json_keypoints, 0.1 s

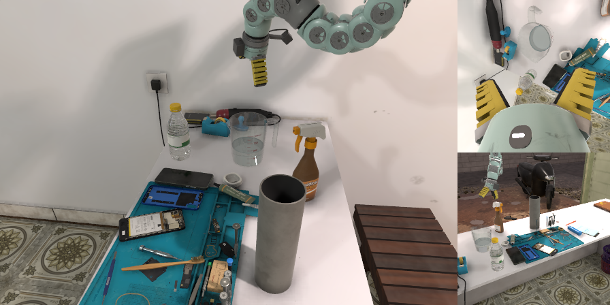R 536 149 357, 33 -9 -94, -94 6 -34, 87. Camera -263 555 673, 77 -32 -55, -39 -92 -1
{"arm": {"points": [496.2, 159.9, 469.8, 586.1, 146.3, 375.0, 485.6, 152.6, 339.1]}}

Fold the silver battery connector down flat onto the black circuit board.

{"arm": {"points": [492.3, 177.7, 471.7, 581.6, 183.8, 375.6, 482.3, 163.6, 341.5]}}
